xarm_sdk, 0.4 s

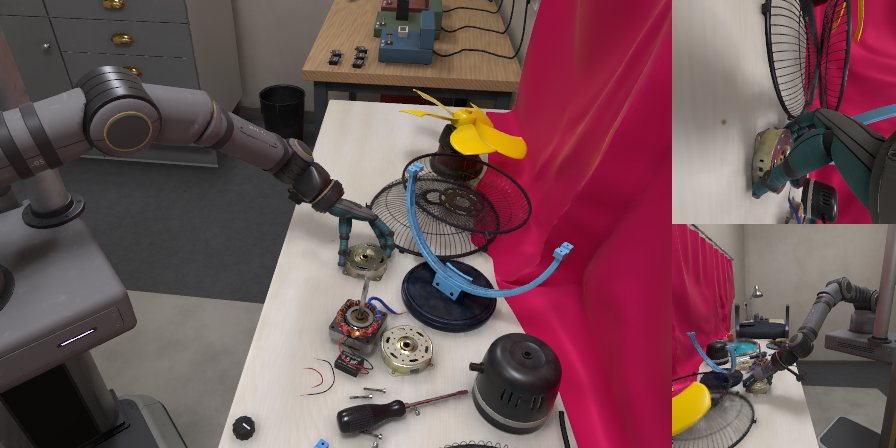R 201 582 15, 54 -20 -82, 34 94 0, 72, tips 13 -6 105, 17 80 106, 3 79 106. Camera 714 119 642, -62 48 -63, 61 79 0
arm.set_servo_cartesian([200.7, 582.0, 14.8, -180.0, 35.2, 160.0])
arm.set_gripper_position(764)
arm.move_thumb(12.7, -5.5, 104.7)
arm.move_index(17.1, 79.6, 106.0)
arm.move_middle(3.4, 79.4, 105.6)

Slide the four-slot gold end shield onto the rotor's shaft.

arm.set_servo_cartesian([204.1, 579.1, 46.0, -179.9, 35.2, 160.6])
arm.set_gripper_position(605)
arm.move_thumb(13.1, 12.6, 107.6)
arm.move_index(17.0, 67.0, 106.9)
arm.move_middle(3.7, 70.0, 105.2)
